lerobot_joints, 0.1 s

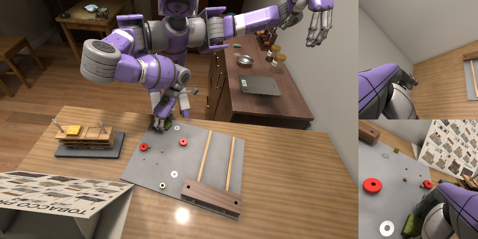R joints 140 25 -119 138 76 -100 166, 378 -124 847, 0 0 -100, 58 -81 0, 38, tips 15 19 125, 24 72 126, 6 72 126, -10 40 66. L joints 160 66 -69 106 96 -110 40, 419 300 1215, 0 0 -100, -100 0 0, 96, tips 15 12 123, 21 -106 124, 4 -106 125, -13 -107 122. Torso joints 332. Base. Camera 837 -228 1438, -61 22 -76, 29 96 4
{"right_j1.pos": 140.2, "right_j2.pos": 24.6, "right_j3.pos": -118.7, "right_j4.pos": 137.9, "right_j5.pos": 75.8, "right_j6.pos": -100.2, "right_j7.pos": 166.2, "right_grip.pos": 40, "right_thumb_x.pos": 15.3, "right_thumb_y.pos": 18.5, "right_thumb_z.pos": 124.7, "right_index_x.pos": 23.7, "right_index_y.pos": 71.6, "right_index_z.pos": 125.7, "right_middle_x.pos": 5.9, "right_middle_y.pos": 72.3, "right_middle_z.pos": 125.6, "right_ring_x.pos": -9.9, "right_ring_y.pos": 40.2, "right_ring_z.pos": 66.0, "left_j1.pos": 160.0, "left_j2.pos": 66.4, "left_j3.pos": -69.4, "left_j4.pos": 105.7, "left_j5.pos": 95.8, "left_j6.pos": -109.9, "left_j7.pos": 40.4, "left_grip.pos": 100, "left_thumb_x.pos": 15.1, "left_thumb_y.pos": 12.0, "left_thumb_z.pos": 123.1, "left_index_x.pos": 21.1, "left_index_y.pos": -105.7, "left_index_z.pos": 124.2, "left_middle_x.pos": 4.0, "left_middle_y.pos": -106.2, "left_middle_z.pos": 125.3, "left_ring_x.pos": -12.5, "left_ring_y.pos": -106.9, "left_ring_z.pos": 121.5, "t1.pos": 331.6, "forward.pos": 0.0, "left.pos": 0.0, "turn_left.pos": 0.0}

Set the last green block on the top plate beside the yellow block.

{"right_j1.pos": 140.2, "right_j2.pos": 24.6, "right_j3.pos": -118.7, "right_j4.pos": 137.9, "right_j5.pos": 75.8, "right_j6.pos": -100.2, "right_j7.pos": 166.2, "right_grip.pos": 23, "right_thumb_x.pos": 15.3, "right_thumb_y.pos": 20.0, "right_thumb_z.pos": 124.2, "right_index_x.pos": 23.6, "right_index_y.pos": 67.0, "right_index_z.pos": 125.6, "right_middle_x.pos": 5.9, "right_middle_y.pos": 68.0, "right_middle_z.pos": 125.6, "right_ring_x.pos": -9.9, "right_ring_y.pos": 40.3, "right_ring_z.pos": 65.2, "left_j1.pos": 160.0, "left_j2.pos": 66.4, "left_j3.pos": -69.4, "left_j4.pos": 105.7, "left_j5.pos": 95.8, "left_j6.pos": -109.9, "left_j7.pos": 40.4, "left_grip.pos": 100, "left_thumb_x.pos": 15.1, "left_thumb_y.pos": 12.0, "left_thumb_z.pos": 123.1, "left_index_x.pos": 21.1, "left_index_y.pos": -105.7, "left_index_z.pos": 124.2, "left_middle_x.pos": 4.0, "left_middle_y.pos": -106.2, "left_middle_z.pos": 125.3, "left_ring_x.pos": -12.5, "left_ring_y.pos": -106.9, "left_ring_z.pos": 121.5, "t1.pos": 331.6, "forward.pos": -0.2, "left.pos": 0.0, "turn_left.pos": 0.0}
